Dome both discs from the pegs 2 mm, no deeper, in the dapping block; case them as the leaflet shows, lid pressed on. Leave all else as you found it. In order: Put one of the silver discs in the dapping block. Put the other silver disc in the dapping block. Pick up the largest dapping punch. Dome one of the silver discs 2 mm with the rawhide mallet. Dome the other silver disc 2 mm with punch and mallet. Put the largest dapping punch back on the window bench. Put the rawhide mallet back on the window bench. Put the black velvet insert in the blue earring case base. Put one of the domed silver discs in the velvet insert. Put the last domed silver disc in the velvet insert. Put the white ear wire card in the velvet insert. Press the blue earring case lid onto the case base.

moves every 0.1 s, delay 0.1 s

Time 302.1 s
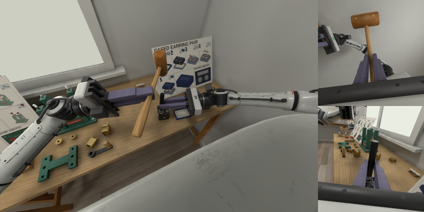C552 R501599331402519503503500600018e621551290 L496556303599488508489402486013e391579235 E476552

L500518502496500503500e497495500
L493424495522499484500e503507497
L494424493520499485500e503505499
L499480497505500497500
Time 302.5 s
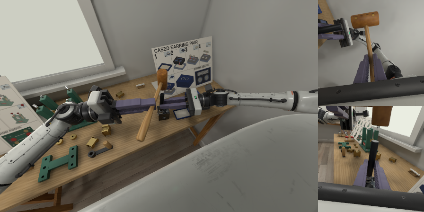C552 R501599331402519503503500600018e621551290 L496554303598484507486402483013e391579235 E476552

L505558506483500513500
L506599509472500522500
L499518502496500503500
L493423494523499483500
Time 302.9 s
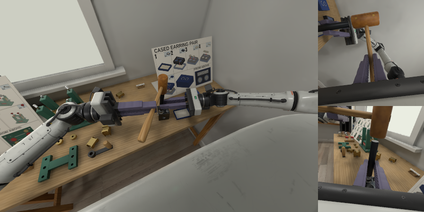C552 R501600331402519503503500600018e621552291 L498575304600501508501400503016e391578235 E476552

L494424492521499485500
L499480497505500497500
L505559506483500513500
L506599510472500521500
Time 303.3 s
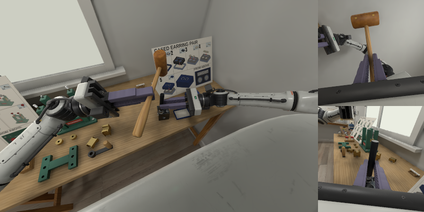C552 R501600331402519503503500600018e621552290 L496556303599488508489402486013e390578235 E476552

L500518503495500503500
L494428495520499485500
L495447494514499491500
L499513499496499505500
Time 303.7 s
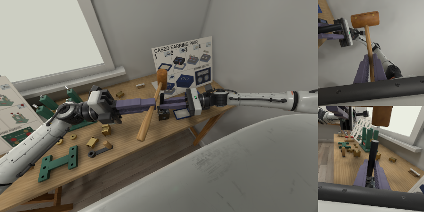C552 R501600331402519503503500600018e621552290 L496556303599486507487402485013e391579234 E476552

L501537503489499508500
L502528503492500506500
L501514502496500504500
L501505500
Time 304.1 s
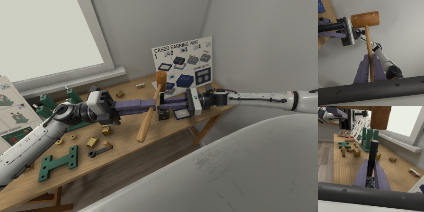C552 R501600331402519503503500600018e621552290 L497568304600498509498400498013e389577234 E476552

L500500500
hold
L500499500501500499500
hold
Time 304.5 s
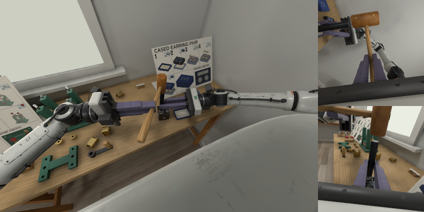C552 R501600331402519503503500600018e621552290 L497569304600499509499400499013e389577234 E476552

hold
hold
R504492503 L502486502501501500500
R507485508499500499500 L504475505501502500500
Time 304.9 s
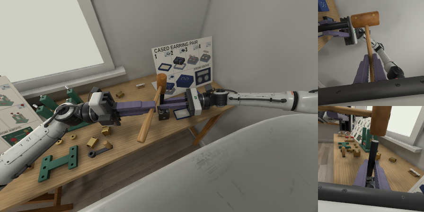C552 R502599331402520503503500600018e622550290 L497567304600498509498400499013e389577235 E476552

R510485514 L509478512501502500500
R512494517 L513490517500502499500
R511503515 L511504517
R506507510 L508514512
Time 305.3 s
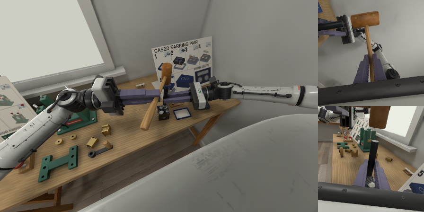C552 R506596338402520503503501600018e622549290 L501562310600498505498400499013e394574244 E476552

R503506505 L504516506
R501505502 L502513502
R501504500 L501507501
R500503500
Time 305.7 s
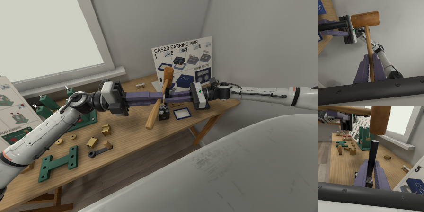C552 R507599339402520503503501600018e621551291 L503568312600498506498400499013e396577244 E476552

R500501500
hold
hold
hold
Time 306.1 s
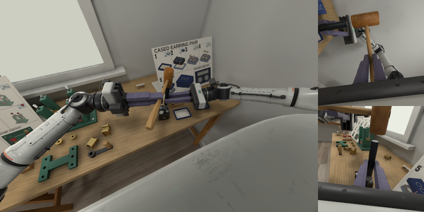C552 R507599339402520503503501600018e621551291 L503568312600498506498400499013e396577244 E476552

hold
hold
hold
hold
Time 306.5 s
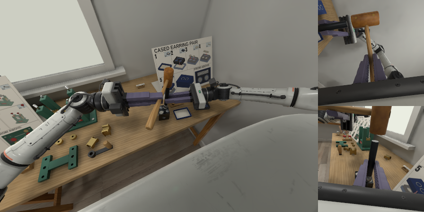C552 R507599339402520503503500600018e621551291 L503568312600498506498400499013e396577244 E476552

R500501500 L499480498507500495500
R500502500501500500500 L498461497512500491500
L499460496512500491500
R500502501 L500479499
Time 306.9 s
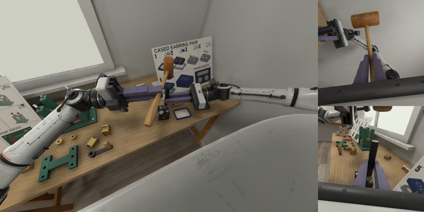C552 R507599339402519503503500600018e621551291 L502556311599488505489402486013e397578244 E476552

R500502501500500499500 L504545505488500509500
L506593508474500520500
L499519503495500503500
L493424495522499484500
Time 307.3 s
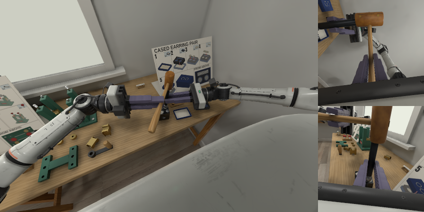C552 R507599339402520503503500600018e621551291 L503570313600498506498400500012e397578245 E476552

L495424493521499485500
L500480497506500497500
L505559506483500513500
L505599509472500522500
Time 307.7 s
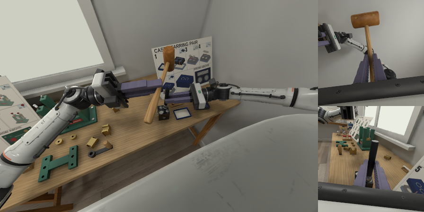C552 R507599339402519503503500600018e621551291 L503563312600494506494400493013e397578245 E476552

L498519502495500503500
L493425496521499484500
L495424494520499486500
L500480497505499497500
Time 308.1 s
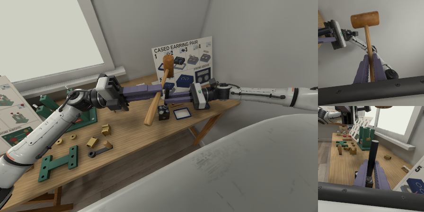C552 R507599339402519503503500600018e621551291 L502552311599484504485403483013e398579245 E476552

R500502501 L505559506484500513500
L506599508472500522500
L499518502495500504500
L493425496522498484500
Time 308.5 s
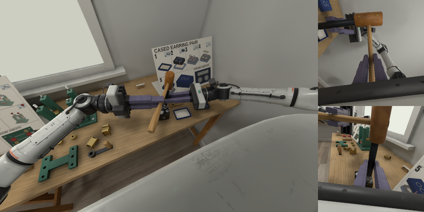C552 R507599339402520503503500600018e621551291 L503570313600497505497400500013e398578245 E476552

L495424494521499485500
L500480497505500497500
L505559506483500514500
L506600509472500522500
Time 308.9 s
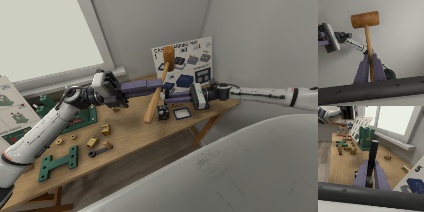C552 R507599339402519503503500600018e621551291 L503563312600494506495400493013e397578245 E476552

L499518502495500503500
L493425495521498484500
L495424493521499486500
L500480498505500498500
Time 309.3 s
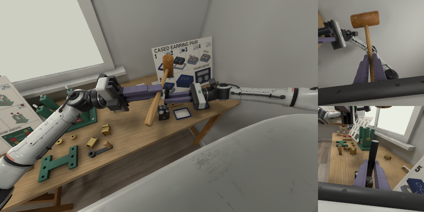C551 R507599339402519503503500600018e621551291 L502552311599484505485403482013e398579245 E476552

L505559506483500513500
L505599509472500522500
L499518502496500503500e496496500
L494424496522499484500e500503498
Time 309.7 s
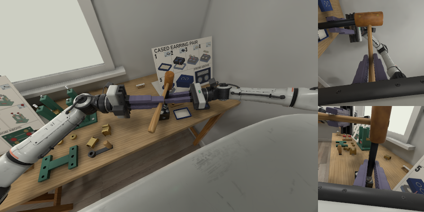C552 R507599339402519503503500600018e621551291 L503570313600498505498400499013e397578245 E476552

L495424493520499485500
L500480497505499497500
L505559505483500513500
L506598508472500522500
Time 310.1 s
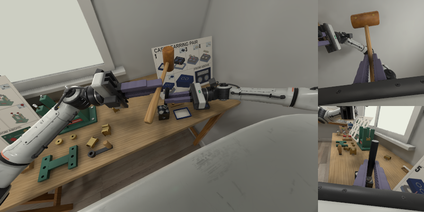C552 R507599339402519503503500600018e621551291 L503562312600494506494400494013e396577245 E476552

L499518503495500503500
L493424496522499483500
L494424493521500485500
L499480497505500497500
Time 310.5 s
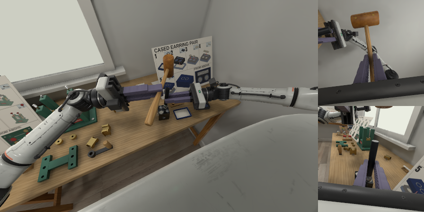C552 R507599339402519503503500600018e621551291 L502552311599485505486403483013e398578245 E476552

L505558505483500513500
L506599509472500522500
L499518503496500503500
L493424495522499483500
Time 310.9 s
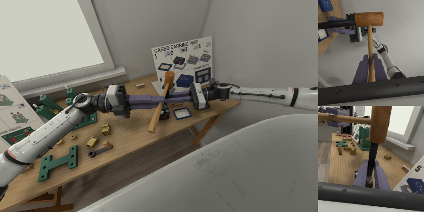C552 R507599339402519503503500600018e621551291 L503570313600498506498400500013e397578245 E476552

L495424493521499485500
L500479497505499497500
L505558506483500513500
L506599509472500522500
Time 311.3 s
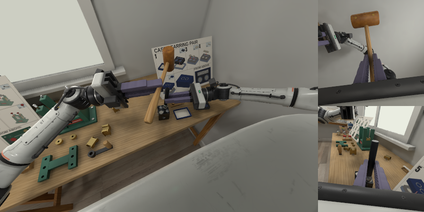C552 R507599339402519503503500600018e621551291 L503562312600494506494400494013e396577245 E476552

L499518502496500503500
L493427495521499485500
L495447495513499491500
L500512499496500504500
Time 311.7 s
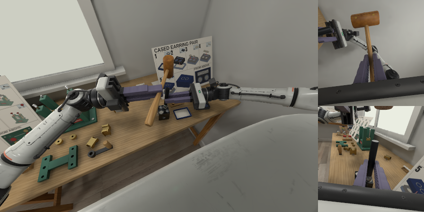C551 R507599339402519503503499600018e621551291 L502556311599489506490401487012e397578245 E476552

L501537503490500508500
L501528503492500506500
L501514502496500503500
L501504500
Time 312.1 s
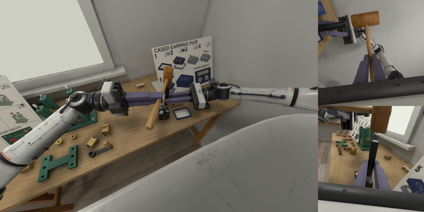C552 R507599339402519503503500600018e621551291 L503568312600499506499400500013e396576244 E476552

L500500500
hold
L499498500501499500500
R501499501 L496492498500497503500
R500495500 L492487496499494506500
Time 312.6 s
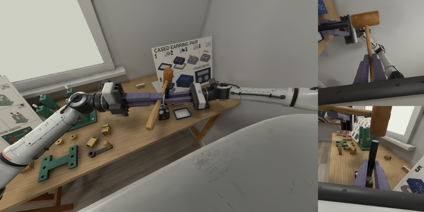C552 R507599339402519503503500600018e621551291 L502568312600500508500400500013e394575244 E476552

R500490500 L489489494498492508500
R500486501 L489493493498491508500
R505491512500505497500 L490498494498493507500
R510497523499511493500 L493502495499495506500
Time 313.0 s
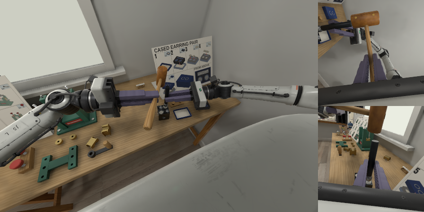C552 R508596340402521504504500600018e622547290 L498564309597513520512401504013e384564238 E476552

R512500527499513491500 L496503497
R512500527499512492500 L499501499500499500500
R511498524500507495500
R509498520
